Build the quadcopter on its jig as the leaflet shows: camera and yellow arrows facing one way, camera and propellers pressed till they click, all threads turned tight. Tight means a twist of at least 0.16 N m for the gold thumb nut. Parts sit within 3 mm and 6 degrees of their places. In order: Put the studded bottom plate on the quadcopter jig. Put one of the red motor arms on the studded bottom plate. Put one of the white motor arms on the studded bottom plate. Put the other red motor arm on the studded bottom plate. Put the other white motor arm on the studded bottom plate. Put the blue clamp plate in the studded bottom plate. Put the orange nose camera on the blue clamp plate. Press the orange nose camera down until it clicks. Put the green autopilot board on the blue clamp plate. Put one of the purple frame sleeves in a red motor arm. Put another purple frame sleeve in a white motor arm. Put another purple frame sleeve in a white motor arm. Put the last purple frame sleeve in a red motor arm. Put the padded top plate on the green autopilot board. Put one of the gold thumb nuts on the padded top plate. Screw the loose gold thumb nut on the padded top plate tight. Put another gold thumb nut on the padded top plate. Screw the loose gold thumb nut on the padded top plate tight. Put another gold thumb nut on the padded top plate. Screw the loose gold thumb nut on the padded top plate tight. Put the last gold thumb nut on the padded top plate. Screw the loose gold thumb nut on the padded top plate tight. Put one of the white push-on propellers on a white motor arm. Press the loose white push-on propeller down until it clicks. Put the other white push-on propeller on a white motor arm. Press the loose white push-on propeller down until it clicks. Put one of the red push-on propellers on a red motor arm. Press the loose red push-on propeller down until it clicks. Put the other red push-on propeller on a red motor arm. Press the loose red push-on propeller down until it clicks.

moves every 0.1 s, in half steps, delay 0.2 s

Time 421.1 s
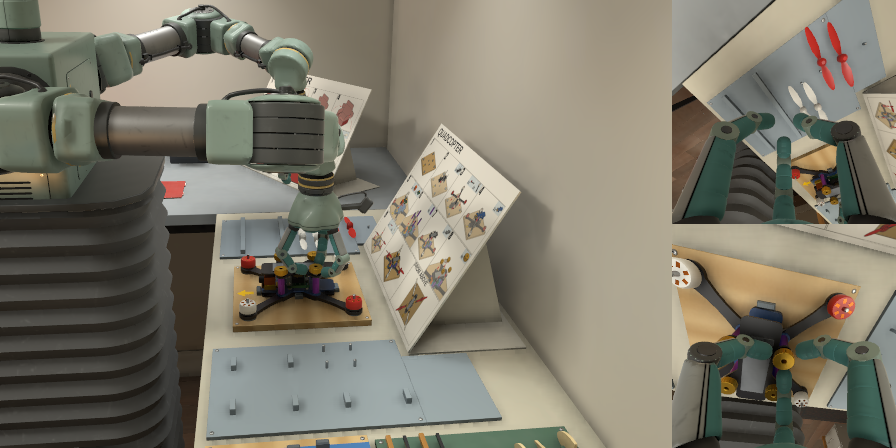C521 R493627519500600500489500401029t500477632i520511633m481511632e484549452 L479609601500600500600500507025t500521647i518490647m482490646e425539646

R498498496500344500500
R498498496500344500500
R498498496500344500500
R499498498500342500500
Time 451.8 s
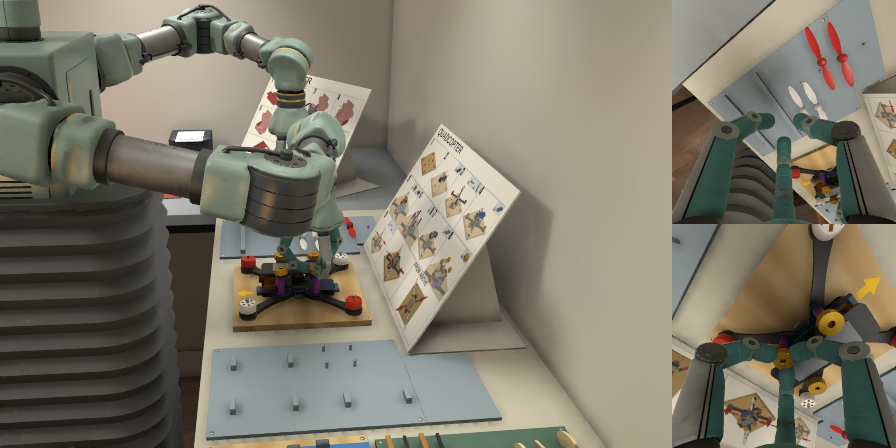C521 R493628519500600500469500595018t500483631i515506631m487511632e482568450 L479609601500600500600500507025t500521647i518490647m482490646e425539646

Rt500509494i489495492m512490490
R499498498500498500500t500510493i489494492m515490489
R499498498500518500500t500511493i489493491m516490488
R499498498500538500500i489492491
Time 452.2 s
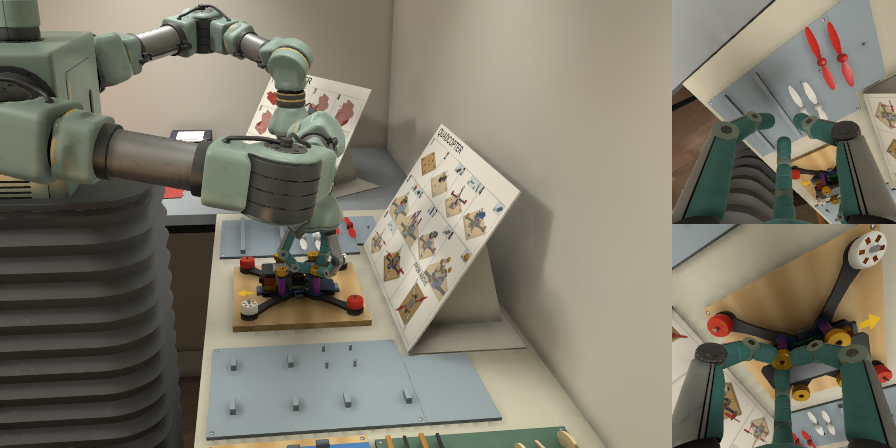C521 R493628519500600500432500574017t500483632i512509631m483507632e482564449 L478609601500600500600500507025t500521647i518490647m482490646e425539646

R499498498500554500500
R497498499500562500500
R497498499500564500500t500510493i489495492m513489489
R497498499500566500500t500511493i486495491m513487488
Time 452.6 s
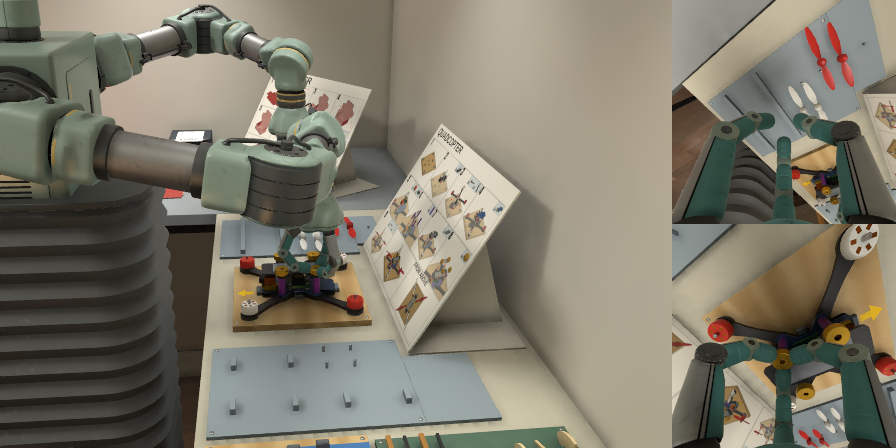C521 R493628519500600500444500583017t500483632i513508631m485509632e482565450 L479609601500600500600500507025t500521647i518490647m482490646e425539646

R499498498500566500500
R499498498500564500500
R499498498500552500500
R499498498500540500500
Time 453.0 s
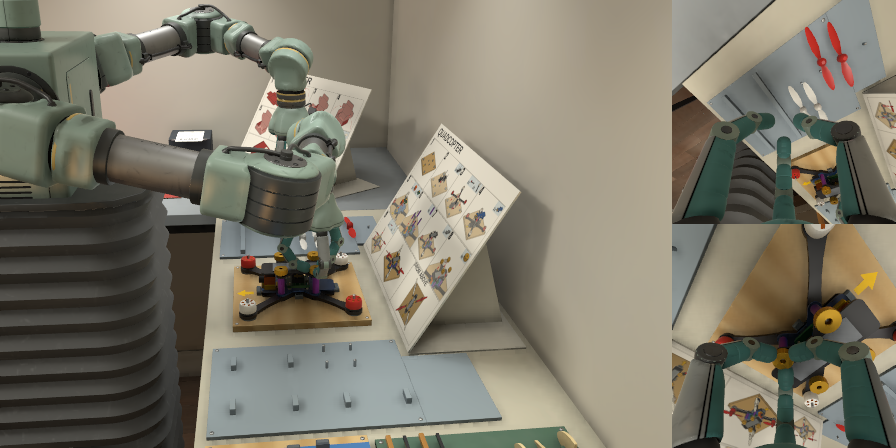C521 R493628519500600500475500597017t500483632i515506631m486510631e482568450 L479609601500600500600500507025t500521647i518490647m482490646e425539646

R499498498502530499500t500512492i484497490m511484488
R499498498500498500500
Ri483499490m510483488
hold
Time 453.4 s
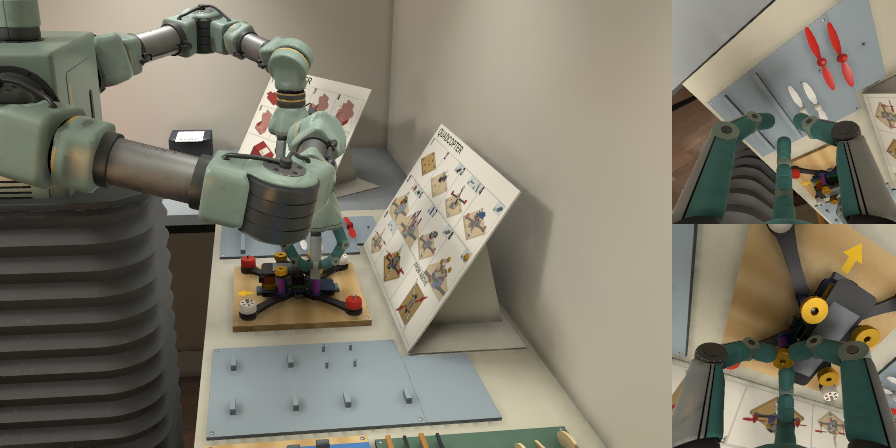C521 R493628519499600500500500600018t500483632i515505631m487511631e481570450 L479609601500600500600500507025t500521647i518490647m482490646e425539646

hold
hold
Rt500510493i486498492m510485489
Rt500504497i494500497m505494496
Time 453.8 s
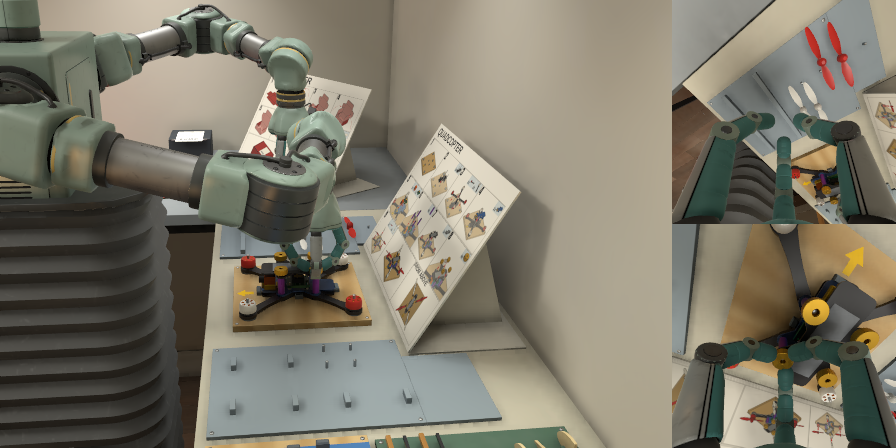C521 R493628519499600500495500600017t500483632i515505631m486510631e481569450 L478609601500600500600500507025t500521647i518490647m482490646e425539646

Rt500499500i501500500m500500501
Rt500498500i501501500m498501500
Rt500497500i502502500m497501500
Rt500496500i503503500m496502500
hold
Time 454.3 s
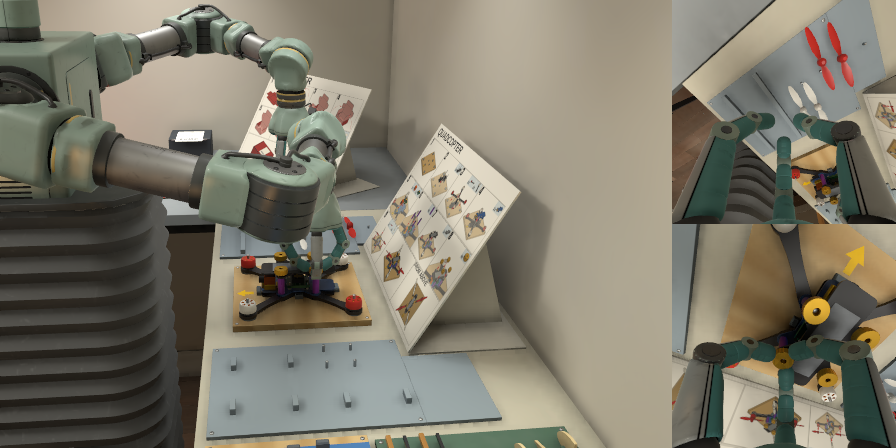C521 R493628519500600500495500600020t500481632i517505631m486511632e481569450 L479609601500600500600500507025t500521647i518490647m482490646e425539646

Rm498501500
Ri501502500m498500500
Ri501503500
R496496497i501503501m498499501 L498498496
R497488495 L506508490
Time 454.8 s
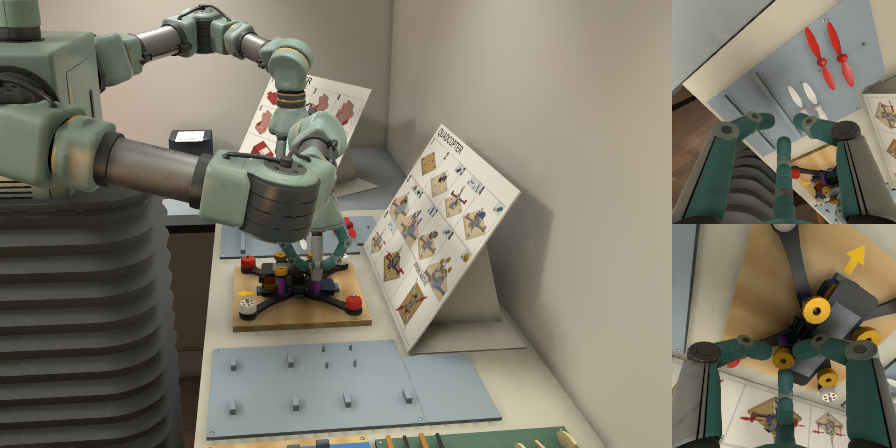C521 R493628519499600500495500600028t500477632i519508631m482513632e481569450 L479609601500600500600500507025t500521647i518490647m482490646e425539646

R498476488t500497501i502502501m497501501 L516524480
R501466468t500495501i504503501m496502500 L533550464
R502462442m496502500 L547572449
R505460409i503502500 L556588440
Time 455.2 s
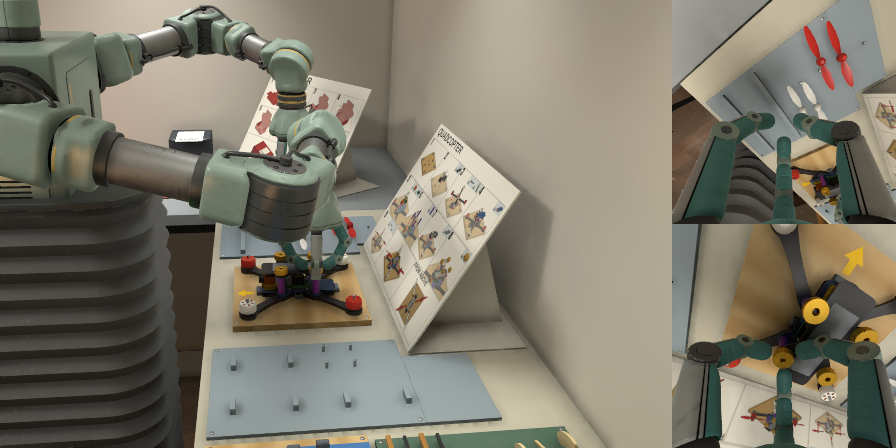C521 R493627519500600500495500600031t500476632i520511632m480512633e482569450 L479611600500600500600500507025t500521647i518490647m482490646e427540645

R505458381 L558594439
R506458360 L546584450
R506456353 L533566464
R506458349 L516542480499498498500
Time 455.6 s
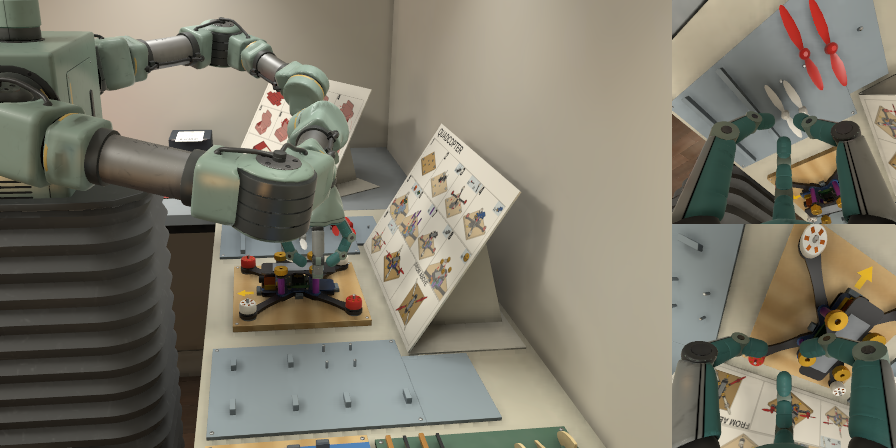C521 R494621508500600500495500600039t500472633i524514633m476514633e480565439 L488623592500600500600500507025t500521647i518490647m482490646e438546638

R504460349500500500500
R505462347
R506466349
R505470356
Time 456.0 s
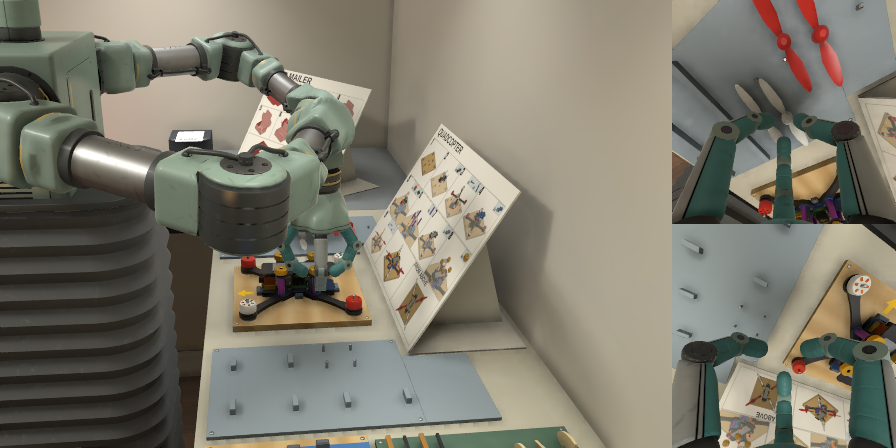C521 R495615485500600500495500600040t500472633i524514633m476514633e473559418 L492632588500600500600500508025t500521647i518490647m482490646e443552634

R506476369
R504486395
R502494421
R501498452499500498500
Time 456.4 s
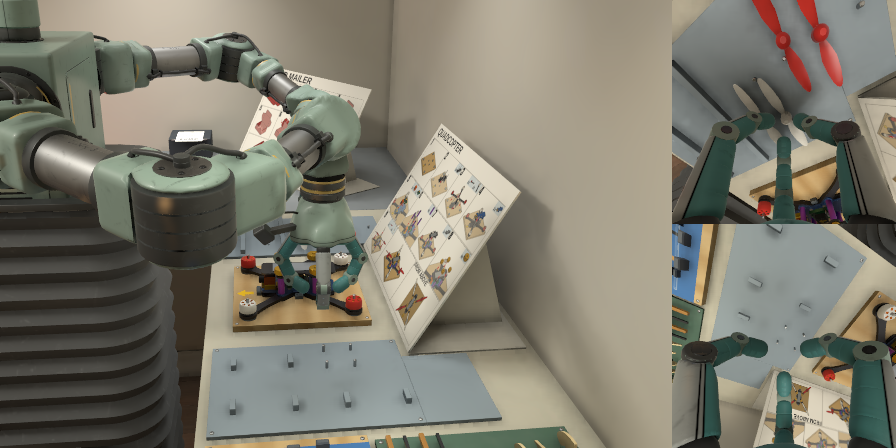C521 R496610462500600501495499600040t500472633i524514633m476514633e462555400 L492632587500600500600500508025t500521647i518490647m482490646e443552634

hold
hold
hold
hold
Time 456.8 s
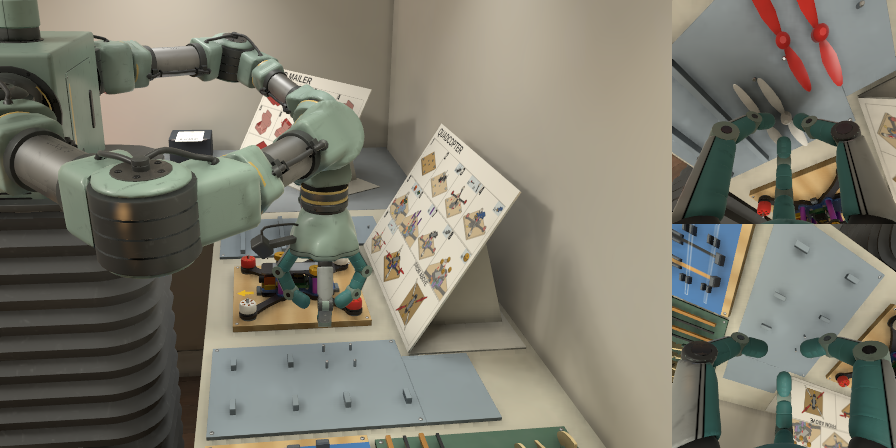C521 R497610452500600500495500600040t500472633i524514633m476514633e456554394 L492632587500600500600500508025t500521647i518490647m482490646e443552634

hold
hold
R499498503
hold
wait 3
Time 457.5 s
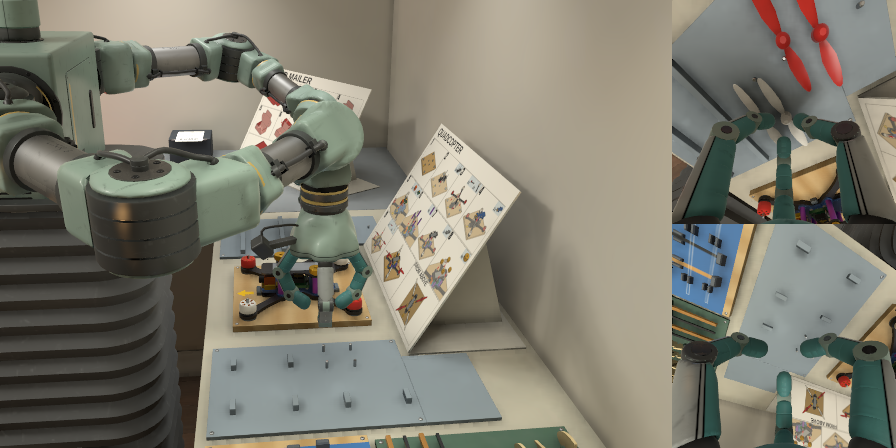C521 R497610452500600500495500600040t500472633i524514633m476514633e456554394 L492632587500600500600500508025t500521647i518490647m482490646e443552634

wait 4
L499510498500502500500
L499522498
L499532498
L499530498
hold
L497510499
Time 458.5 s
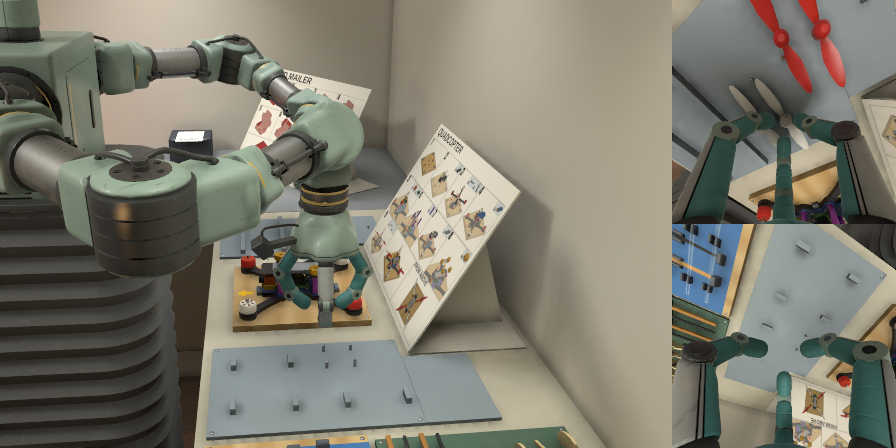C521 R497610452500600500495500600040t500472633i524514633m476514633e456554394 L492635587500600500600500507025t500521647i518490647m482490646e443554633

hold
Lt500495500i496502500m503502500
Li495503500m504502500
L498496501t500495500
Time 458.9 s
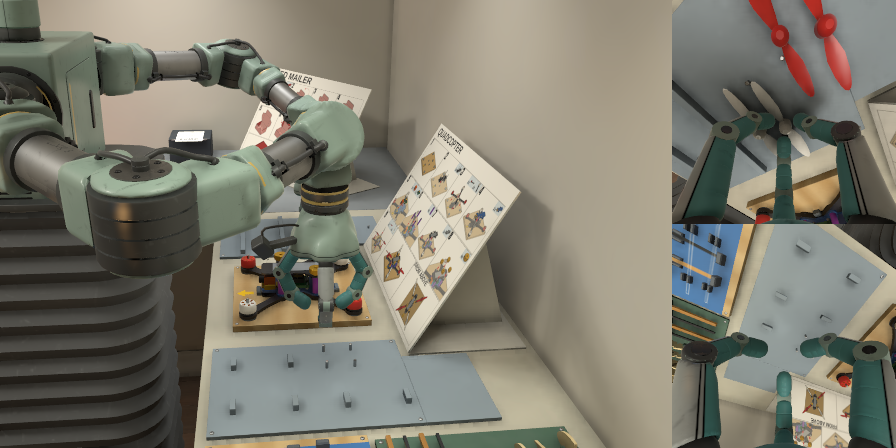C521 R497610452500600500495500600040t500472633i524514633m476514633e456554394 L492638587500600500600500507025t500521647i518490647m482490646e443556633

Lt500495500i495503500m504502500
Lt500499500i495503500m504502500
Li495503499m504503500
Li494504499m504503500
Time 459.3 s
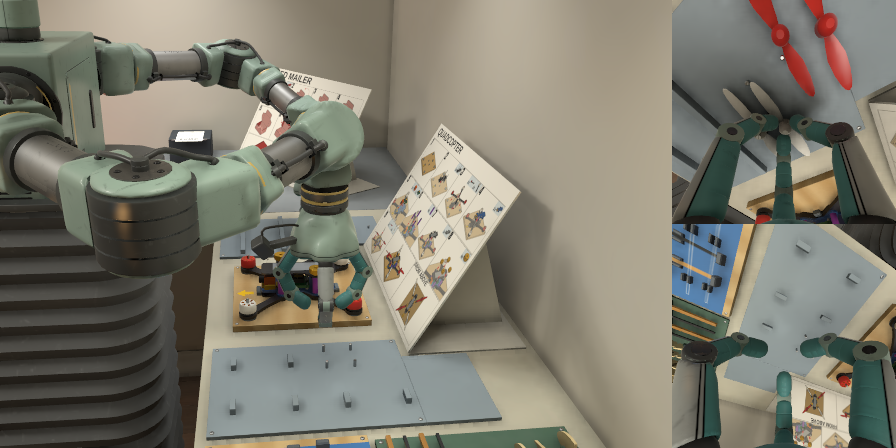C521 R497610452500600500495500600040t500472633i524514633m476514633e456554394 L492638587500600500600500507016t500516647i513492647m486491646e443556633

Li498502499m504503500
Lt500496498i497503498m502502498
Lt500492497i493505496m506504496
Lt500489495i488507493m510506493
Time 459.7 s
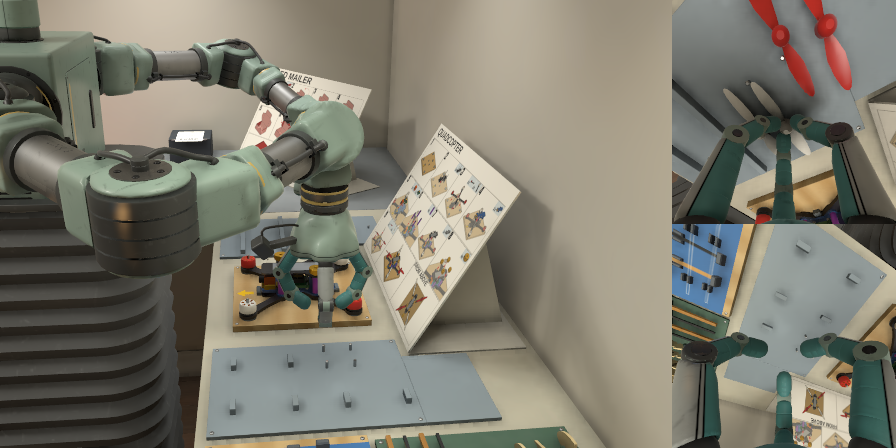C521 R497610452500600500495500600040t500472633i524514633m476514633e456554394 L492638587500600500600500507012t500517647i510494648m489493647e443556633

Li488507493
hold
hold
L497482499
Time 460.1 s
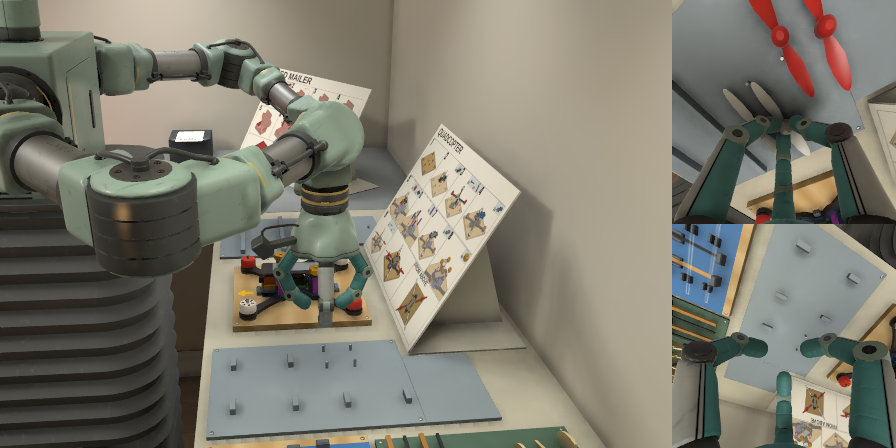C521 R497610452500600500495500600040t500472633i524514633m476514633e456554394 L492638587500600500600500507010t500515647i509494647m490493646e443556633

L498466496500502500500
L504454482500512500500
L513454461501526502500
L522456428499546503500
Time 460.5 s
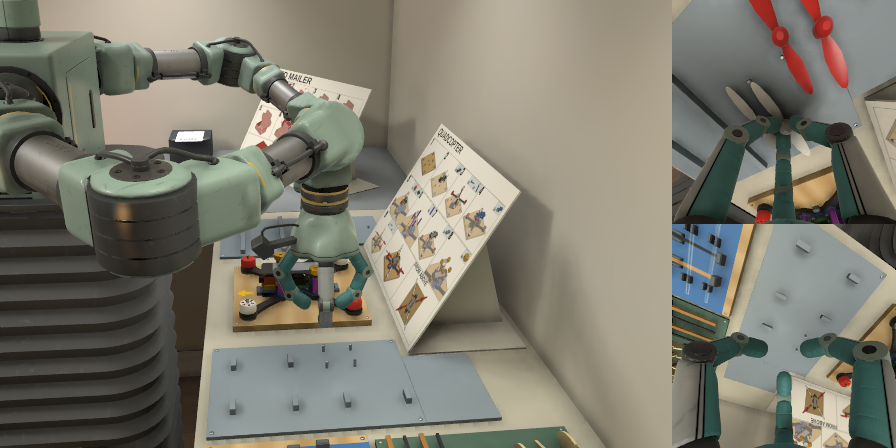C521 R497610452500600500495500600040t500472633i524514633m476514633e456554394 L492635587500600500600500506010t500515647i509494647m490493646e443555633

L535458401498564505500
L541460379497576506500
L544464369497584506500
L542470372494580506500
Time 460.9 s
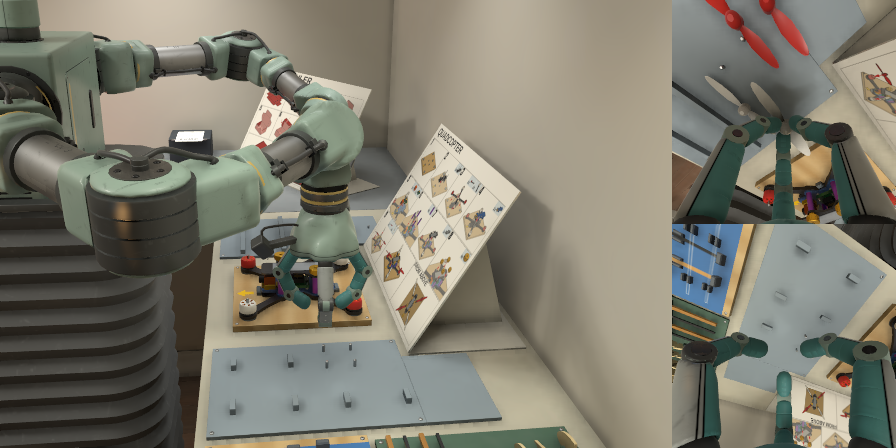C521 R497610452500600500495500600040t500472633i524514633m476514633e456554394 L496629576498600500598502482010t500515647i509494647m490493646e449550628

L538478386493574504500
L528492414495556503500
L517504443496538502500
L507508471498520501500i489508493m509507495
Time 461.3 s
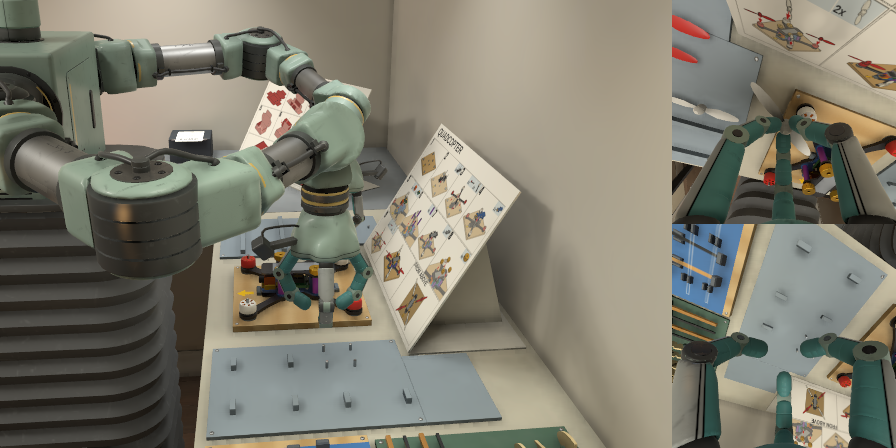C521 R497610451500600500495500600040t500472633i524514633m476514633e456554394 L503625557494600499582504443010t500515647i509494647m490493646e460547611

L500506488
hold
hold
L498498501
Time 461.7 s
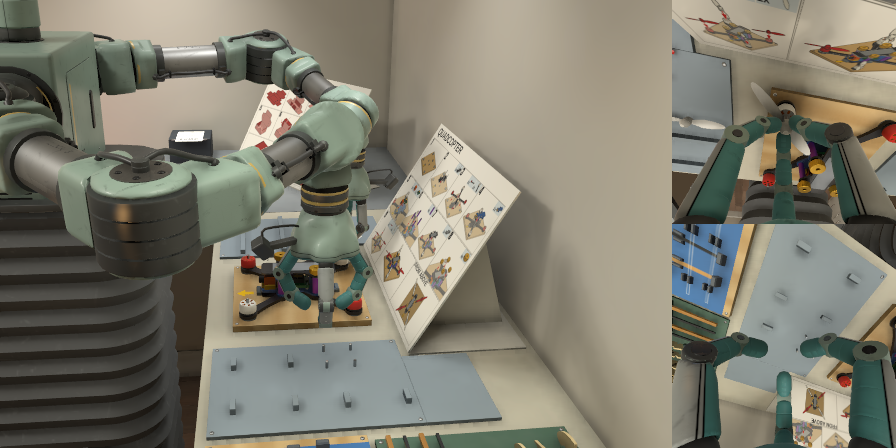C521 R497610452500600500495500600040t500472633i524514633m476514633e456554394 L505626551493600498574504433010t500515647i509494647m490493646e464548604

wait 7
L495498503
L496500505
L496504505
L497508504
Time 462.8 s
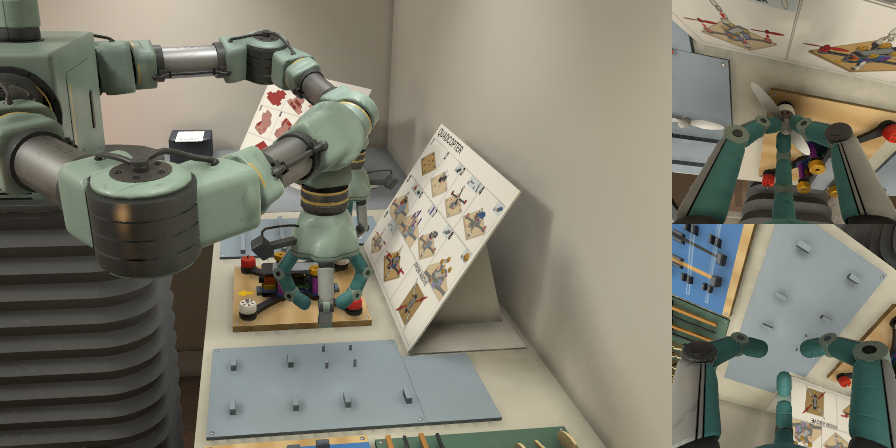C521 R497610452500600500495500600040t500472633i524514633m476514633e456554394 L505626551493600498574504433010t500515647i509494647m489493646e464548604

L496510502
L496510502
L496512502
L496510502i490509493
